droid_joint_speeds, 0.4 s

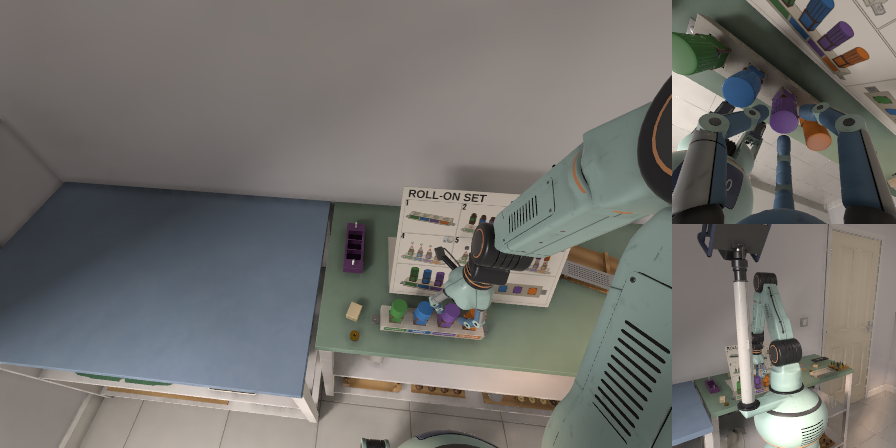R joints 3 24 134 1 18 79, 340 -21 908, -1 0 -100, 13 -99 0, 41, tips 0 -28 146, 25 14 147, -25 14 147. Torso joints 316. Base. Camera 44 218 1562, 62 7 -78, 11 -99 0

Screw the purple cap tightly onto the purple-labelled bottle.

[0.00, 0.00, 0.00, 0.01, 0.00, -2.11, 0.72, 0.000, 0.000, 0.000, 0.000, 0.000, 0.000, 0.000, 0.000, 0.000, 0.000, 0.000, 0.000, 0.000]
